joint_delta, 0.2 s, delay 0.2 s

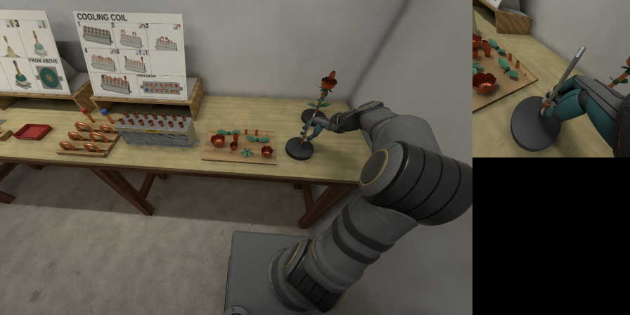R joints 35 15 11 101 45 56 -58, 493 -59 75, -11 36 -93, 95 30 0, 5, tips 12 29 105, 20 47 106, 6 47 106. Torso joints 383. Camera 14 164 547, 61 5 -79, 8 -100 0

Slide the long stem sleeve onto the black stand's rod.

R500512502518510476477495t503507498i499496498m500496498
